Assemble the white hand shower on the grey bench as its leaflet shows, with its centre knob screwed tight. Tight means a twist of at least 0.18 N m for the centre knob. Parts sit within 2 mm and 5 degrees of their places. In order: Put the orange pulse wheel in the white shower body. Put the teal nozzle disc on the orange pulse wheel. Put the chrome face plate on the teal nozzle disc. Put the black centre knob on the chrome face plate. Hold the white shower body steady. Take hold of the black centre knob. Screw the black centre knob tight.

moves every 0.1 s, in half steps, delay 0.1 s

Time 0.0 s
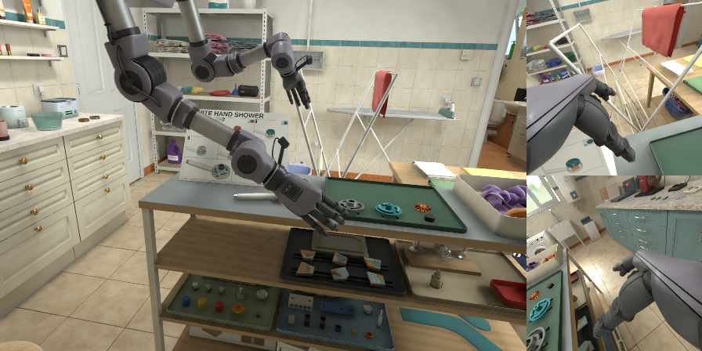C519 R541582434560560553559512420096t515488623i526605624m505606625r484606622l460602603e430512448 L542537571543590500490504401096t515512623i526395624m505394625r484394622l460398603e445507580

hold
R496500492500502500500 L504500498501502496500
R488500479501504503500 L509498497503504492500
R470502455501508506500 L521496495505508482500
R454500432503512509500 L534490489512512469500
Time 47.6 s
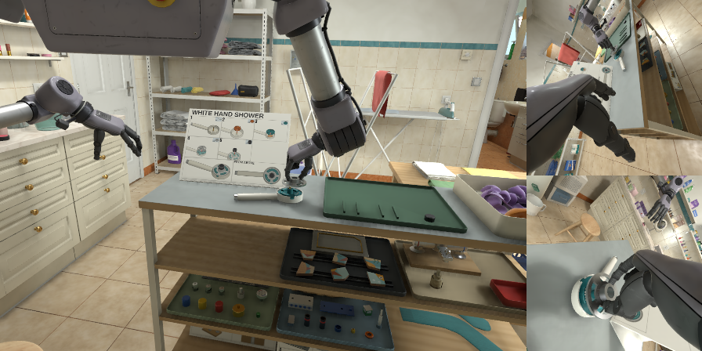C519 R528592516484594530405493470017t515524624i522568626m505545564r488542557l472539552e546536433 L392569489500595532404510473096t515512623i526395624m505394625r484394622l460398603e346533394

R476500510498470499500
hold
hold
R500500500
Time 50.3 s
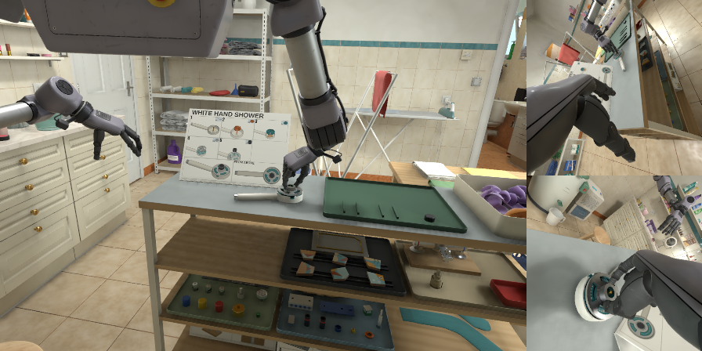C519 R527600517480594526410493457017t514524624i522568626m505545564r488542557l472539552e538535443 L393569489500595532404510473096t515512623i526395624m505394625r484394622l460398603e346533394

R500502500500492500500
R500502500500490500500
hold
R500506500500500500500
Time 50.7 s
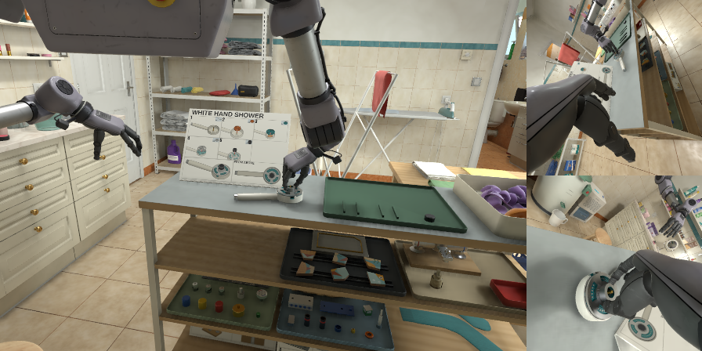C519 R527601517479594526412493453017t514524624i522568626m505545564r488542557l472539552e537535445 L393569489500595532404510473096t515512623i526395624m505394625r484394622l460398603e346533394

R500508500500504500500
R500508500500506500500
hold
hold
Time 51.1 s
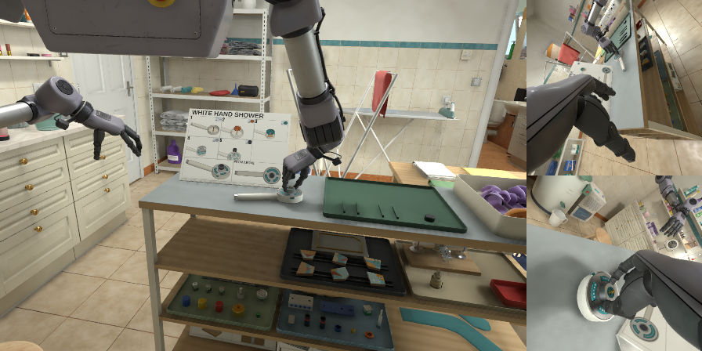C519 R527602517479594526411493454017t514524624i522568626m505545564r488542557l472539552e537535445 L392569489500595532404510473096t515512623i526395624m505394625r484394622l460398603e346533394

hold
Rt501504499i500496499
R500498500t499500500i500499500
R500496500t500499500i500501500
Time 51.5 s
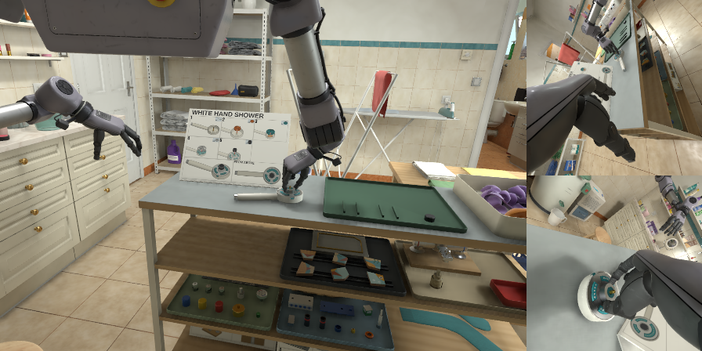C519 R527602517479594526411493455018t514524624i522568626m505545564r488542557l472539552e537535445 L392569489500595532404510473096t515512623i526395624m505394625r484394622l460398603e346533394

R500494500
R500492500t500499500i500501500
R503484499t500499500i500501500
R512470496498508499500t500496500i500504500
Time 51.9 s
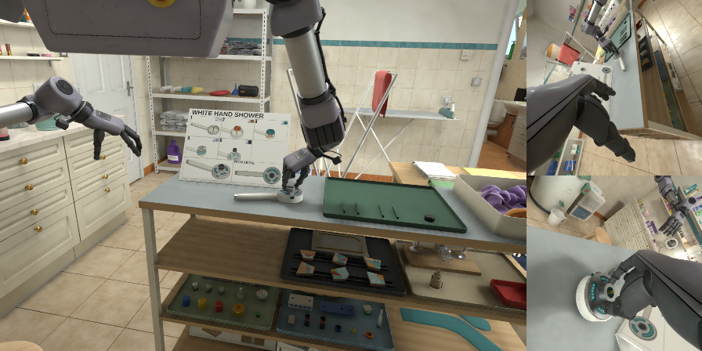C519 R527601517479594526411493455020t514522624i522569626m505545564r488542557l472539552e537535445 L392569489500595532404510473096t515512623i526395624m505394625r484394622l460398603e346533394

R530458492497520498500t500497500m500499504r500499503l500499503
R563466483494542498500t501498500m500499507r500499505l500499504
R589480476494562498500t501500500m500499507r500499506l500499505
R604492472491572499500m500500505r500499505l500499504
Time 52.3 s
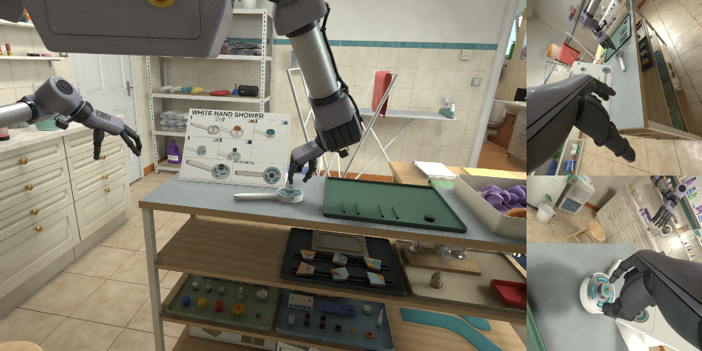C519 R536594515487595527404494474024t515520624i523573626m505544570r489541561l473538556e545535437 L392569489501595532404510473096t515512623i526395624m505394625r484394622l460398603e346533394

R604496472491572499500m500500503r500499504
R607500475491574499500m500500502
R606502473492572502500l500500501
R609502473492574502500
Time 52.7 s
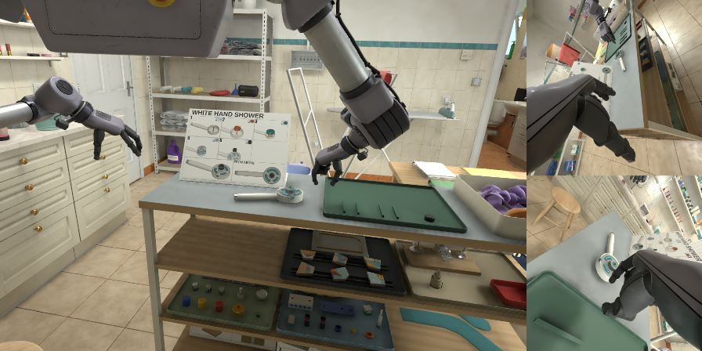C519 R558594509501597523403495525024t515520624i523573626m505544574r489540566l473537559e562527421 L392569489501595532404510473096t515512623i526395624m505394625r484394622l460398603e346533394

R609502476492574502500
R606502476492572504500
R609504476492572504500
R610504474492574504500
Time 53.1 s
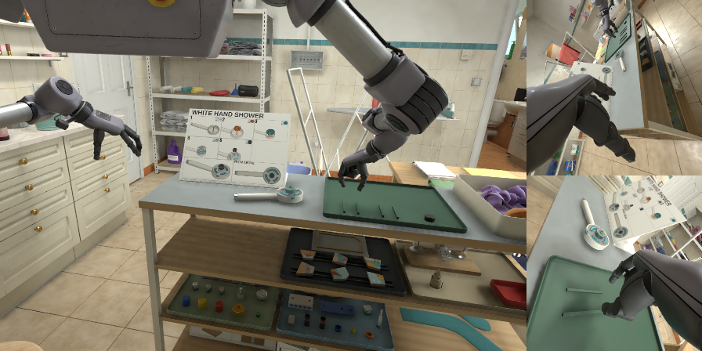C519 R579594504508599514428496570024t515520624i523573626m505544574r489540566l473537560e574517411 L392569489501595532404510473096t515512623i526395624m505394625r484394622l460398603e346533394

R610504474494574505500
R613504474495574507500
R613502474495572507500
R613504474497574508500
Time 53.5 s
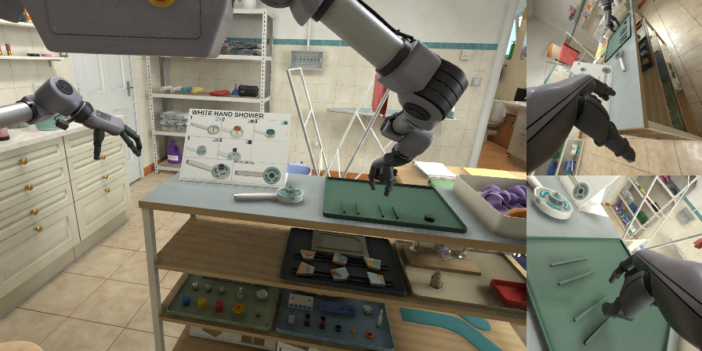C519 R602595498507600505472498596024t515520624i523573626m505544574r489540566l473537560e579510407 L393569489501595532404510473096t515512623i526395624m505394625r484394622l460398603e346533394

R610504474497572508500
R606506473497570508500
R594504477498562506500
R569504482501546503500
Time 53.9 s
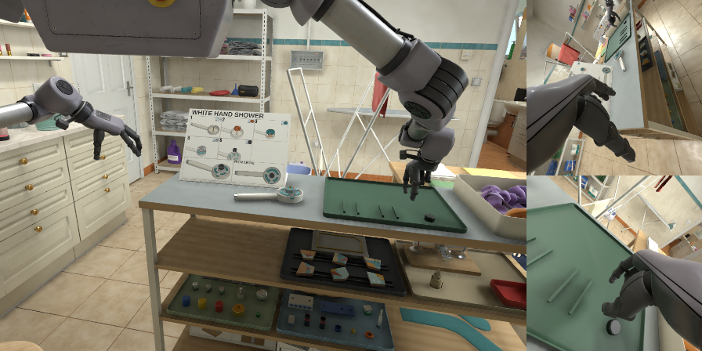C519 R623595493502600500521500598024t515520624i523573626m505544574r489540566l473537560e579510408 L393569489501595532404510473096t515512623i526395624m505394625r484394622l460398603e346533394

R545502487502530501500
R522502493500514500500
R508502498
hold
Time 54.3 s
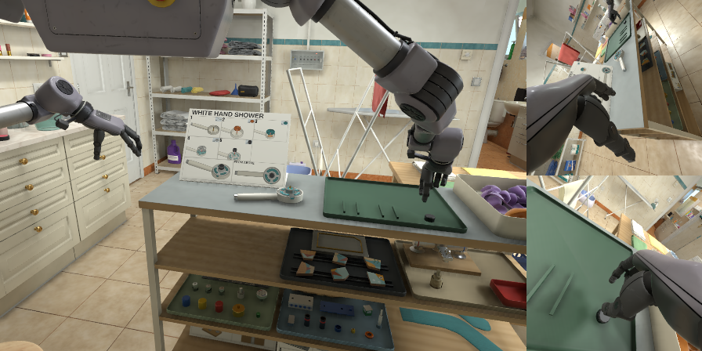C519 R631595491500600500539500592024t515520624i523573626m505544574r489540566l473537560e578511410 L393569489500595532404510473096t515512623i526395624m505394625r484394622l460398603e346533394

hold
B500500499
B502501492
B504503482
B505504478
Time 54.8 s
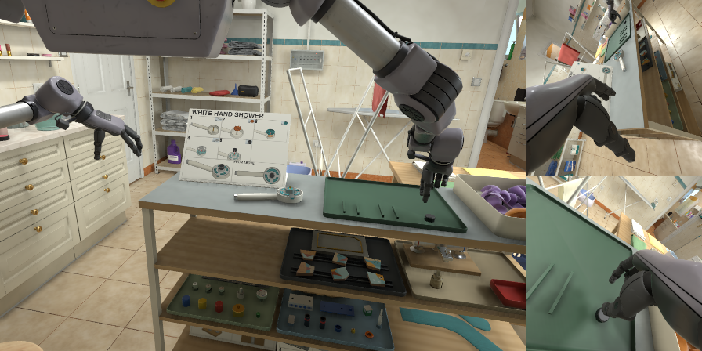C519 R632595490500600500539500592024t515520624i523573626m505544574r489540566l473537560e578511409 L393569489501595532404510473096t515512623i526395624m505394625r484394622l460398603e346533395

hold
hold
hold
hold
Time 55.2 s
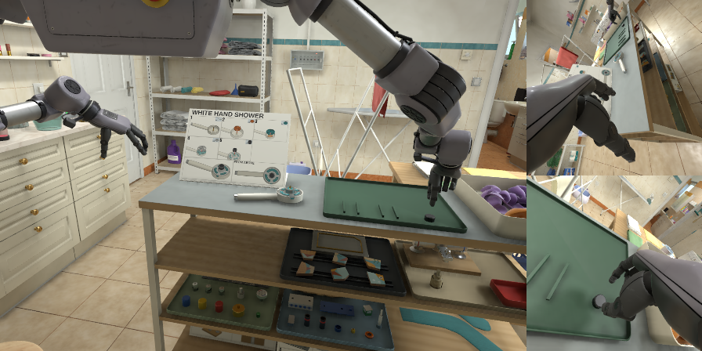C519 R634595484500600500543500590024t515520624i523573626m505544574r489540566l473537560e578511405 L396569493502595532403510477096t515512623i526395624m505394625r484394622l460398603e345533401

hold
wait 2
Rt500497501i500505501m500500505
Rt500487502i501515502m500505523
Rt500477500i502522500m500522541
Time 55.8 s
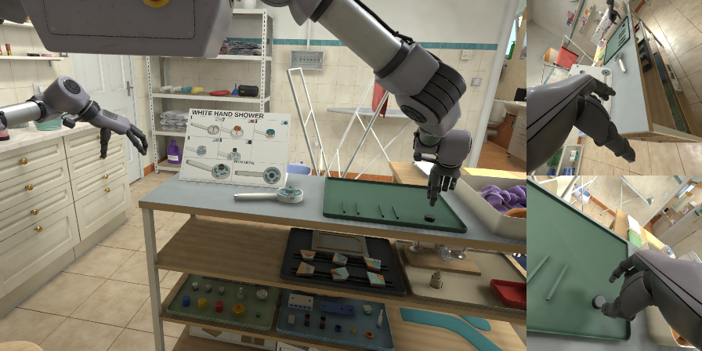C519 R634595484500600500543500590027t515517625i523577627m505543578r489540566l473537560e578511405 L396569492502595532403510477096t515512623i526395624m505394625r484394622l460398603e345533401

Rt500474497i502525497m500554542
Rt500481497m500549526
Ri501509498m500534506
Rm500517500
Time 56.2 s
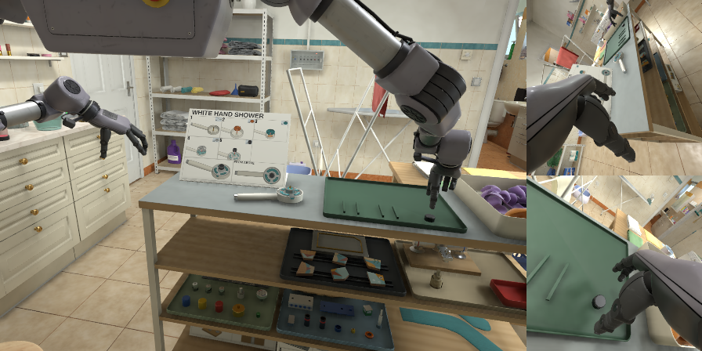C519 R634595484500600500543500590095t515489623i526604625m505594626r489540566l473537560e578511405 L396569492502595532403510477096t515512623i526395624m505394625r484394622l460398603e345533401

hold
Rt500502500i500496501m500496500
R500502500t500505501i499492501m500489500
R501506498t500508501i499490501m500488500
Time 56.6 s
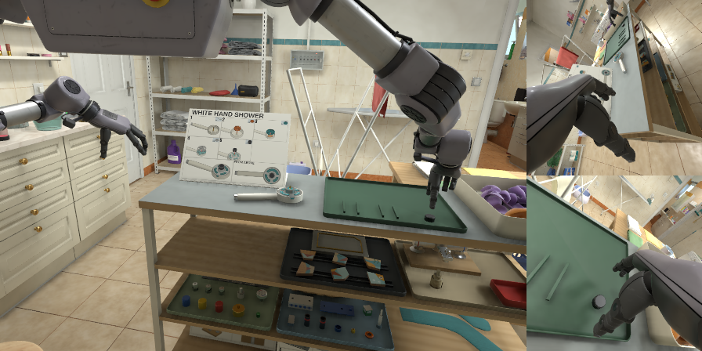C519 R634595484500600500543500590096t515489623i526603625m505601625r489540566l473537560e578511405 L396569492502595532403510477096t515512623i526395624m505394625r484394622l460398603e345533401

R501512498t500509501i499490500m500490500
R501518498t500510501i499490500m500490500
R501522498t500510500i499490500m500490500
R501524498t500511500i499490500m500495500
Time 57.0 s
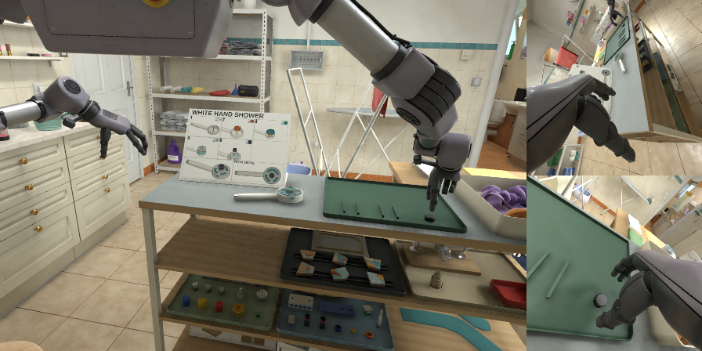C519 R634598484500600500543500590072t515501625i524589626m505587625r489540566l473537560e576513407 L396569492502595532403510477096t515512623i526395624m505394625r484394622l460398603e345533401

R501524498t500511500i500496500m500495500
R501522498t500504500i500496500m500496500
R501524498t500503500i500497500
R500524500t500501500i500499500m500499500
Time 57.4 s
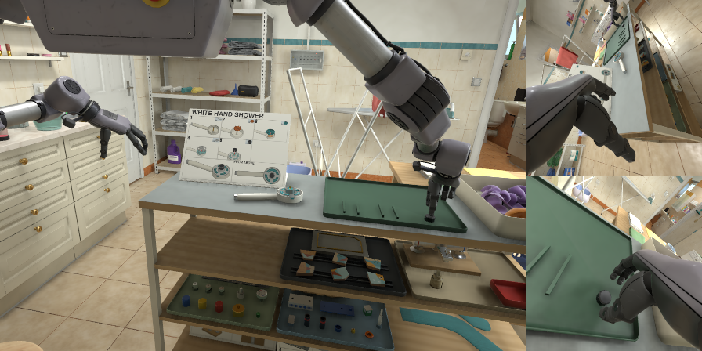C519 R634603484500600500543500590055t515511625i524581626m505580625r489540566l473537560e574516410 L396569493502595532403510477096t515512623i526395624m505394625r484394622l460398603e345533401

R500524500t500506500i500498500m500497500r500500499l500500499
R500524500t500502500i500499500m500499500r500500501l500501500
R500520500t500502500i500498500m500499500r500501500l500501500
R502514501t500499500i500500499m500501500r500500501l500500501
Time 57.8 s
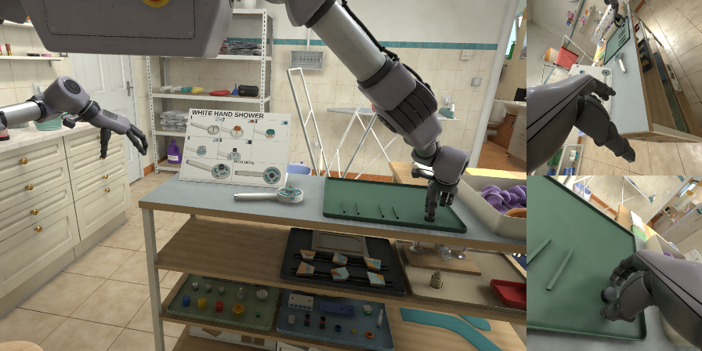C519 R634608484500600500543500590049t515515625i523579626m505578625r489540566l473538559e571519415 L396569492502595532403510477096t515512623i526395624m505394625r484394622l460398603e345533401

R500508500i500500499
R500504500i500501500m500501500
hold
hold
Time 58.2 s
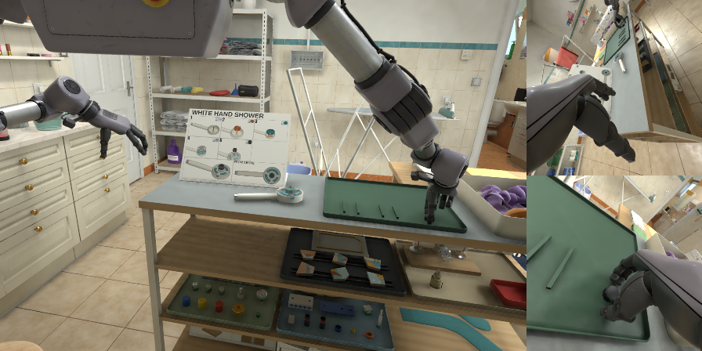C519 R634609484500600500543500590050t515514625i523580625m505579625r489540566l473538560e570519418 L396569492502595532403510477096t515512623i526395624m505394625r484394622l460398603e345533401

Rt500502500i500498500m500498500
Rt500505500i500495500m500495500
Rt500505500m500495500
Rt500505500i500495500m500495500
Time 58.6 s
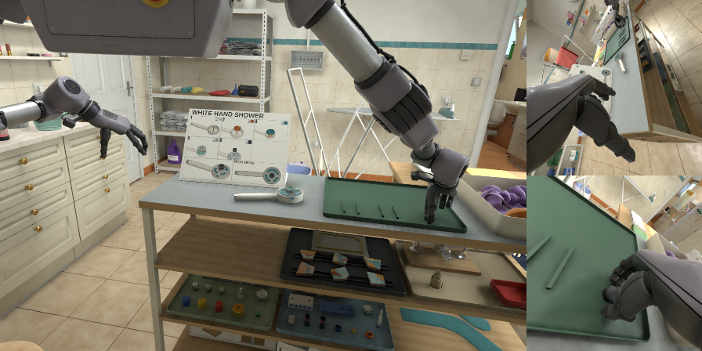C519 R634609484500600500543500590044t515517625i523577625m505576625r489540567l473538560e570519418 L396569492502595532403510477096t515512623i526395624m505394625r484394622l460398603e345533401

Rt500505500i500495500m500495500
Rt500504500i500495500m500495500
Rt500505500i500495500m500495500
Rt500505500i500495500m500495500
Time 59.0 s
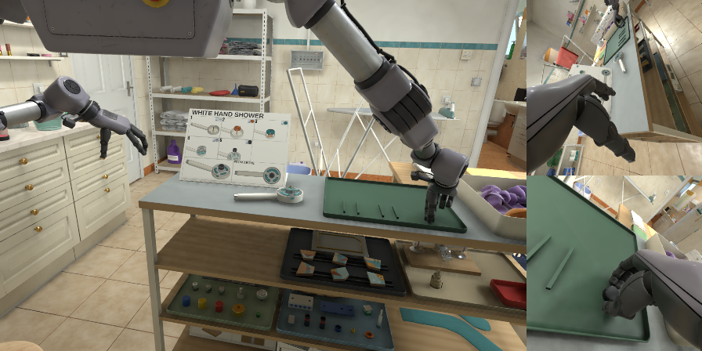C519 R634609484500600500543500590033t515522625i523570625m505570625r489540567l473538560e570519418 L396569492502595532403510477096t515512623i526395624m505394625r484394622l460398603e345533401

Rt500505500i500495500m500495500
Rt500505500i500495500m500495500
Rt500501500i500495500m500500499
Rt500506499i500498500m500498499r500500499l500500499
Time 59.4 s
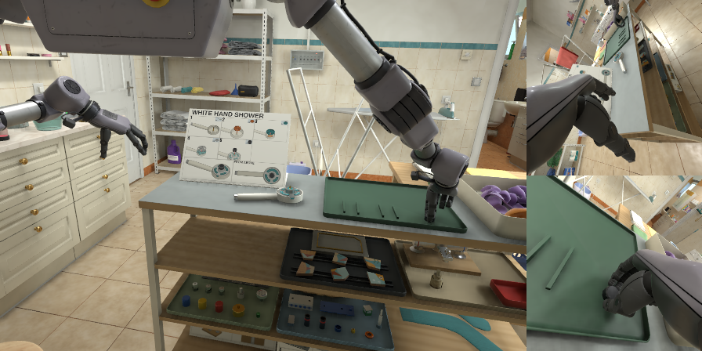C519 R635609484500600500543500590025t515526625i522566626m505565626r489540567l473538560e570519418 L396569493502595532403510477096t515512623i526395624m505394625r484394622l460398603e345533401

Rt501513497i500496499m500495498r500500497l500500497
Rt502519494i500493497m500492497
Rm500491497r500500497l500500497
R500492500t501518495i499490497m500490497r500500497l500500498
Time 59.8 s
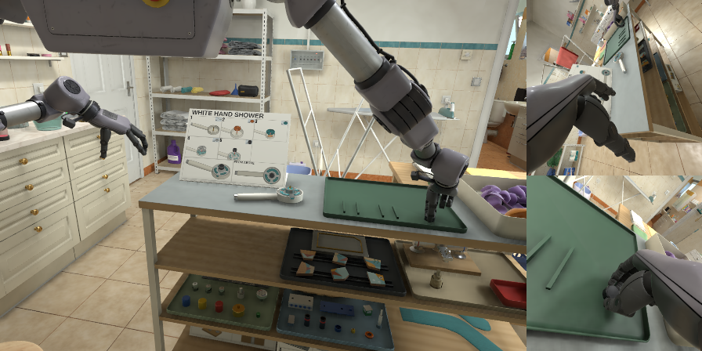C519 R634609484500600500543500590023t515528624i522566625m505565625r489540564l473538557e570519418 L396569492502595532403510477096t515512623i526395624m505394625r484394622l460398603e345533401

R500480500r500500497l500500498
R498460499r500500497l500500498
R491446503500494500500t502518495r500500497l500500498
R463440511500476500500
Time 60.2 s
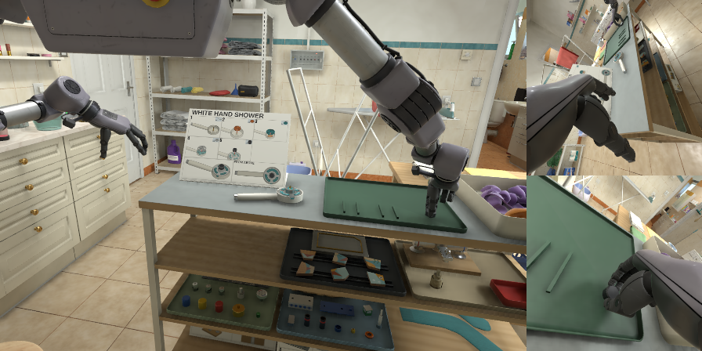C519 R634604484500600500543500590022t515527624i522565625m505565626r489540560l473538554e572518413 L396569493502595532403510477096t515512623i526395624m505394625r484394622l460398603e345533401

R432446521502458501500i499491498r500501498l500501498
R409462527501446503500
R398474532501440503500
R394484534499434502500r500501499l500501499
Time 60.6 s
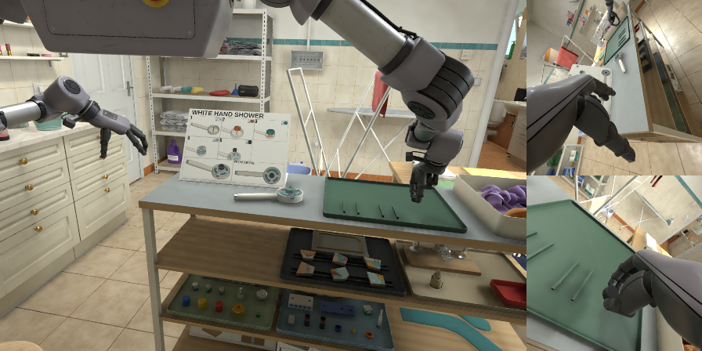C519 R620594488501600500514500599022t515527624i522565626m505565626r488541557l473539552e579509403 L396569492502595532403510477096t515512623i526395624m505394625r484394622l460398603e345533401

R391492534499432502500
R394498534501434503500
R394498534501436503500r500501499l500501499
R391500534502434501500
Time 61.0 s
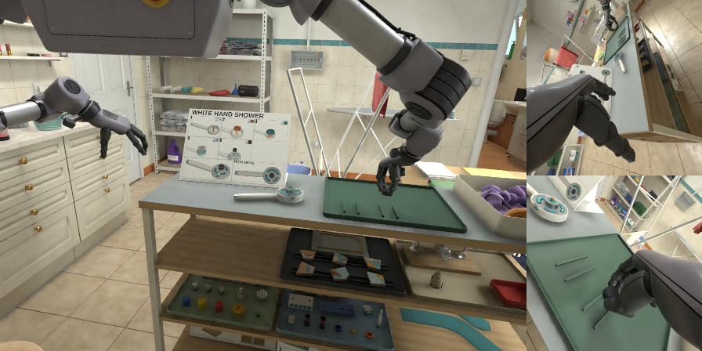C519 R599593494500600500469500595022t515527624i522565626m505565626r488542557l472540551e579509404 L396569492502595532403510477096t515512623i526395624m505394625r484394622l460398603e345533401

R391502534502434501500
R394502534501434503500
R392502537499434502500
R393502535500434500500
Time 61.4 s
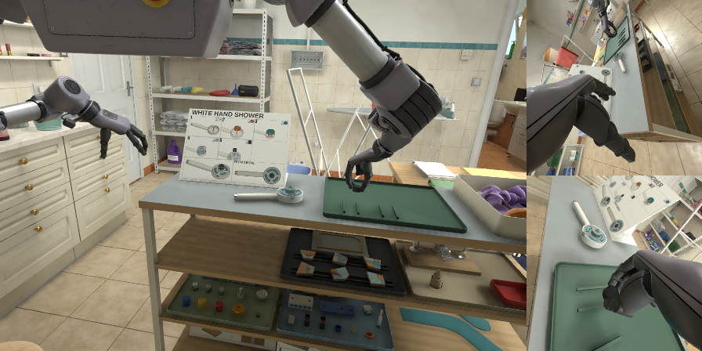C519 R577593501500600500430500571022t515527624i522565626m505565626r488543556l472540551e572519412 L396569492502595532403510477096t515512623i526395624m505394625r484394622l460398603e345533401

R391502534500434500500
R393500535499434502500
R392500537499434502500
R392502537499434502500
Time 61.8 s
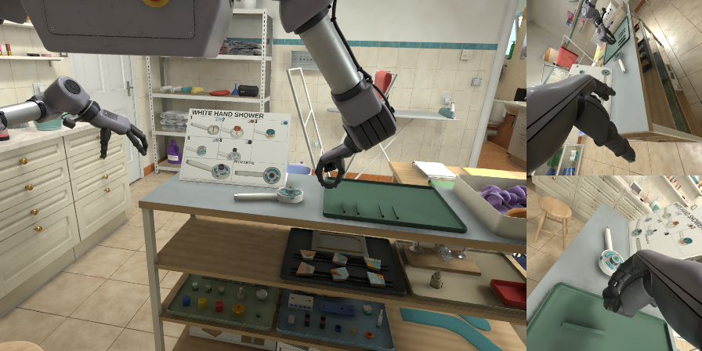C519 R555593508500600500405500532022t515527624i522565626m505565626r488543556l472540551e558529425 L396569492502595532403510477096t515512623i526395624m505394625r484394622l460398603e345533401

R395502532500436500500
R398502532500438500500
R410502528498446499500
R434500522497460501500
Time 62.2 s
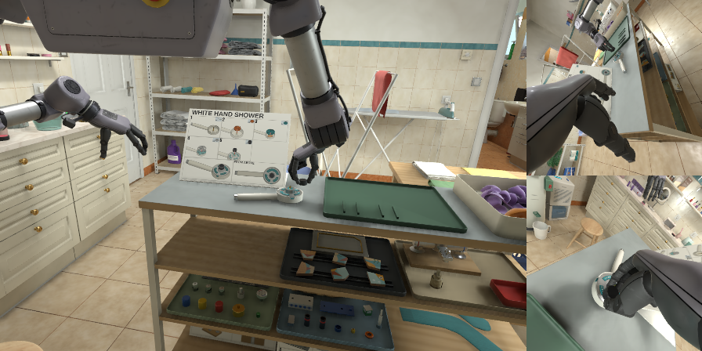C519 R535594514500600501401500489022t515527624i522565626m505565626r488543556l472540551e539535442 L396569492502595532403510477096t515512623i526395624m505394625r484394622l460398603e345533401

R458498515498474499500
R482500505500488500500
hold
hold
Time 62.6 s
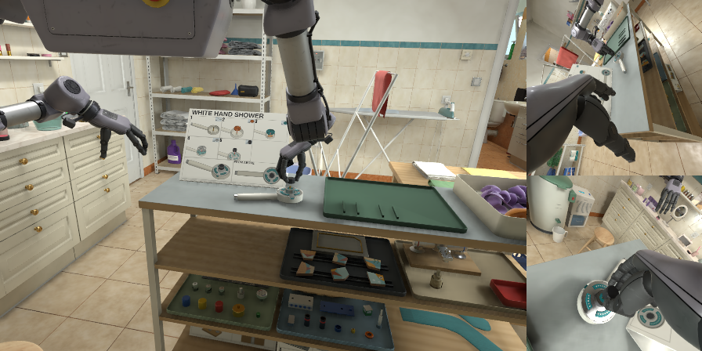C519 R527594516500600500404500473022t515527624i522565626m505565626r488543556l472540551e529534451 L396569493502595532403510477096t515512623i526395624m505394625r484394622l460398603e345533401

hold
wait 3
Lt505497501i500498499
Lt534476502i501487494m500492499r500497499
Lt556446489i503477487m500478495r499488496l499496497
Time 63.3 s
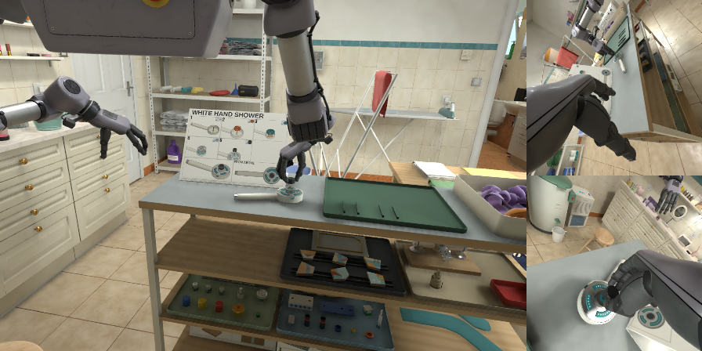C519 R527594516500600500404500473022t515527624i522565626m505565626r488543556l472540551e529534451 L396569492502595532403510477096t519510624i526394624m505393625r484394622l460398603e345533401

Lt551421468i504467476m500465486r498476488l498492495
Lt513414454i503476481m500469484r497473484l497486488
Lt484437463m500481487l496484485
Li501494493m500490491r499488490l498489490
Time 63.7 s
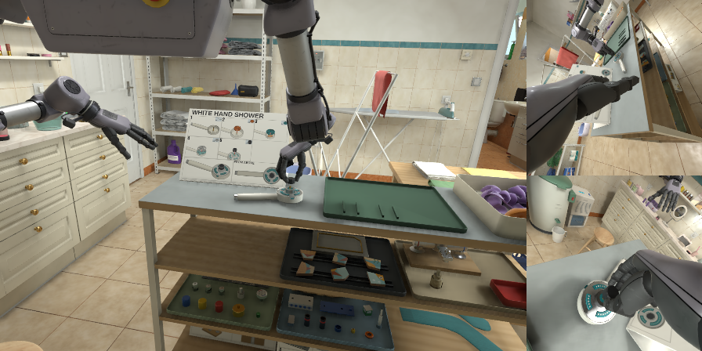C519 R527594516500600500404500473022t515527624i522565626m505565626r488543556l472540551e529534451 L396569492502595532403510477042t577417585i529363604m505355610r481366608l458388596e345533401

Lt486489495m500493493r499492492l499494493
Lt493496498i500498498l499497496
R499500502 L506502502i500496496l500499499
R499504502 L517508504497502498500l499497497
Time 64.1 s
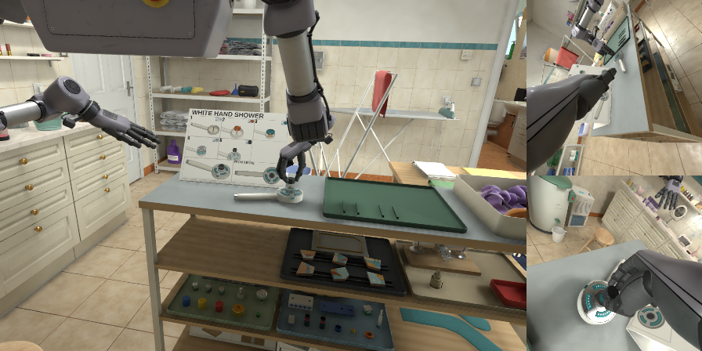C519 R527594516500600500404500473022t515527624i522565626m505565626r488543556l472540551e529534451 L396569492502595532403510477028t556397575i530361602m505346602r480356598l457382590e345533401

R499506502 L538518509492504497500i500497496
R500510500 L562528516489504495500i500497496l500500499
R502510501 L581536520487506494500i500498497l500500499
R502510501 L592542522483508493500l500501500
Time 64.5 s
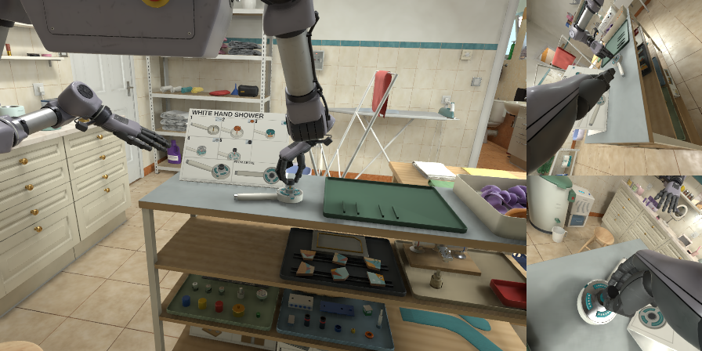C519 R527596517500600500404500473022t515527624i522565626m505565626r488543556l472540551e528534451 L405574495505596527403511479028t555396574i530359600m505346602r480356598l456381589e355539404

R499506502 L595544524483508493500i500497496l499496495
L598546524483508493500
L595546522483506493500l499496495
L595550522483506493500
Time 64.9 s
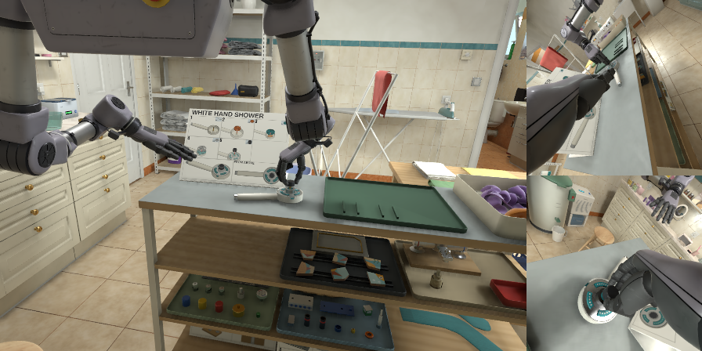C519 R527597517500600500404500473022t515527624i522565626m505565626r488543556l472540551e528533452 L425583499511598514402513483029t555396574i530358599m505346602r480356598l456380588e379547413

L593550523483506493500
L592552522485506494500
L590554521486506495500
L588560520486506495500
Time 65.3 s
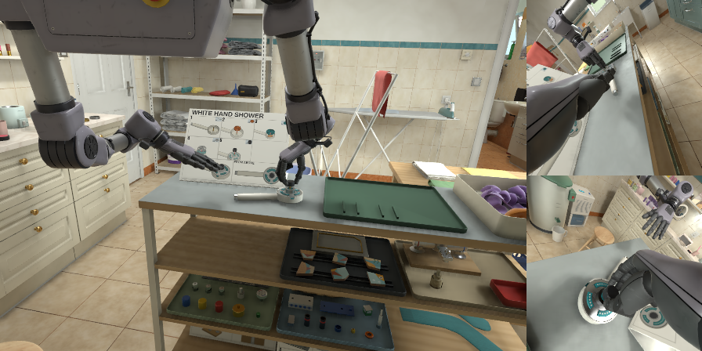C519 R527597517500600500404500473022t515527624i522565626m505565626r488543556l472540551e528533452 L444594503515599502402515486029t555396574i530358599m505346602r480356598l456380588e397547423

L581564517489504495500
L572568516492502497500
L554564510497502498500
L535554505
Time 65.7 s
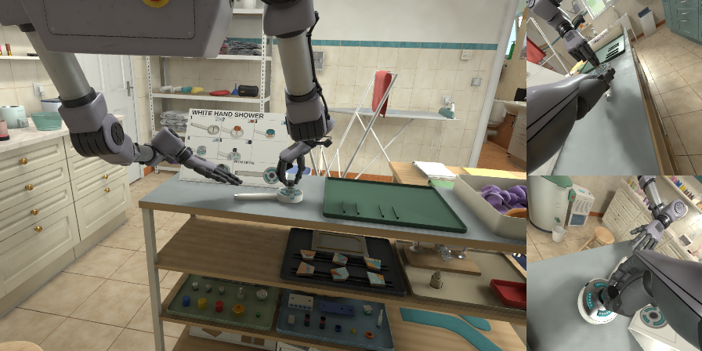C519 R527597517500600500404500473022t515527624i522565626m505565626r488543556l472540551e528533452 L460608506518598493402517487029t555396574i530358599m505346602r480356598l456380588e407543435

L520540502i500498497
L510526500i500497496
L504514501
hold
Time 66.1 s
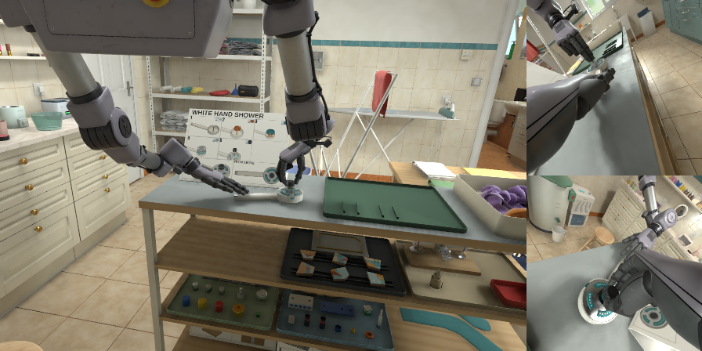C519 R527597517500600500404500473022t515527624i522565626m505565626r488543556l472540551e528533452 L465615506518598493402517488029t555396574i530358599m505346602r480356598l456380588e409541441

hold
Rt503518495i499490497 L500500500i500498498
hold
R500502500 Li500498497
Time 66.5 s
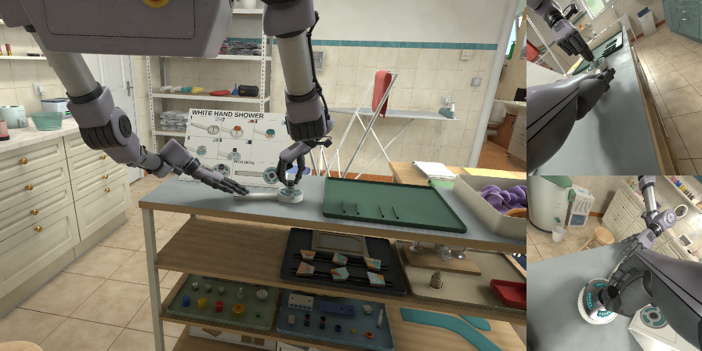C519 R527597517500600500404500473022t516527625i522565626m505564626r488543556l472540551e528533452 L465615506518598494402518488029t555396574i530357598m505346602r480356598l456380588e409541442

R501506498 Li500498497
R501510498 Li500500499m500501500
R500510500 Li500501501
R500508500
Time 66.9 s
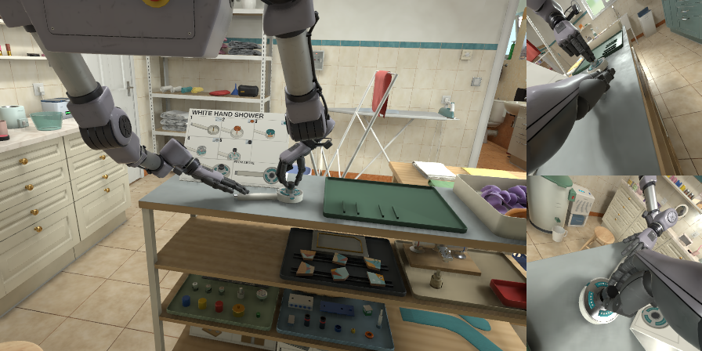C519 R527598517500600500404500473022t516527625i522565626m505564625r488543556l472540551e528533452 L465615506518598494402518488030t555396574i530356596m505347602r480356598l456380588e409541442

hold
R500504500
R500500500
Ll500501501
Ll500498497
hold
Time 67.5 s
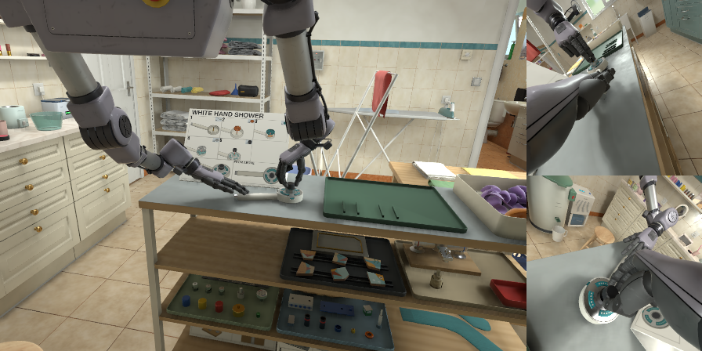C519 R527598517500600500404500473022t516527625i522565625m505564625r488543556l472540551e528533452 L465615506518598494402517488029t555396574i530357597m505347601r480356598l456381590e409541442

Rt500518495
hold
L500502500
L500506500
L500508500m500501502
L497510501m500501502
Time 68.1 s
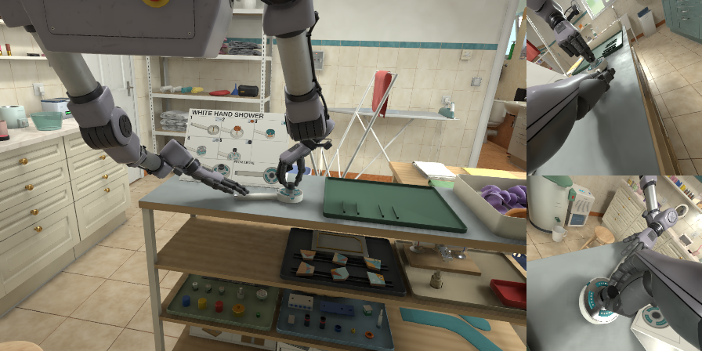C519 R527598517500600500404500473022t515527625i522565625m505564625r488543556l472540551e528533452 L465616506519598494402518488030t555396574i530357597m505346600r480356598l456380588e409540442

L497510501m500501502
L500508500m500502503
L500506500m500504505
Lm500504505
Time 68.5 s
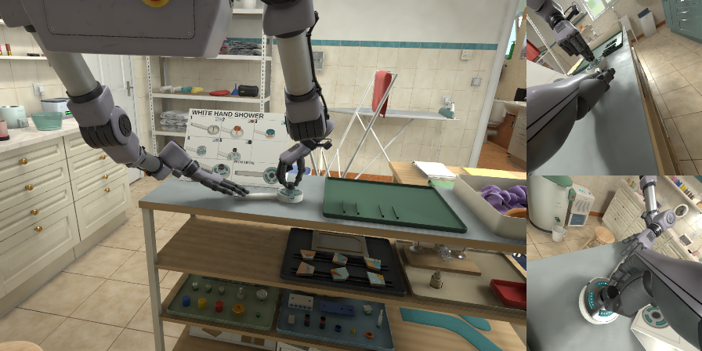C519 R527598517500600500404500473022t515527625i522564625m505564625r488543556l472540551e528533452 L464617506520598494403519488031t555396574i530357597m505343598r480356598l456380588e409540443

hold
Lm500505506
hold
R500500500500508500500 Lm500506507
R500500500500530500500 L501508498m500507508
R501502498500556500500 Lm500507508
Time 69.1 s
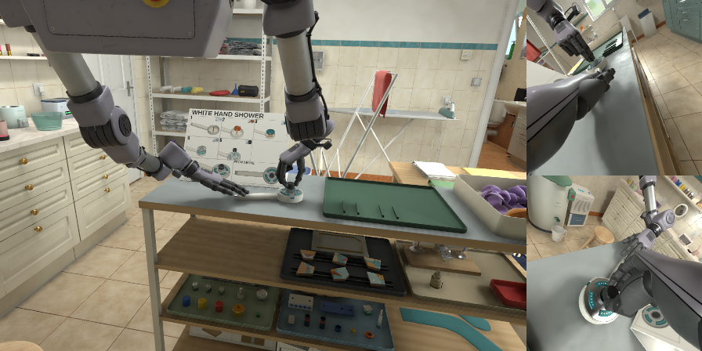C519 R527598517500600500403500475022t515527625i522565625m505564625r488543556l472540551e528533452 L464617507520598494403519488031t555396574i530357597m505344599r480356598l456380588e409540443

R501502498500584500500 L501508498m500508509
R501502498500600500500 L499508497m500509510
R501502498500610500500 L499510497m500510511l500501501
R498502499500610500500 Ll500498497
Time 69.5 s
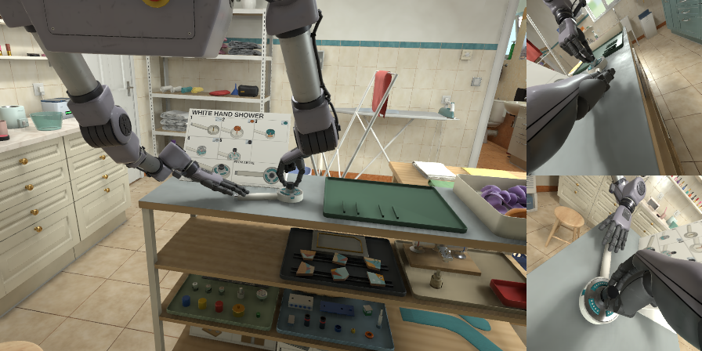C519 R527598517500600500404500527022t514527625i522564625m505565626r488543556l472540551e533539436 L465617507521598494403520488031t555396574i530357597m505344598r480356598l456380588e409540443

R498502499502610501500 Lm500511512
R501502498503608499500 Lm500512512
R501502498501608498500 L498510499m500512513
R500502500501610498500 Lm500513513
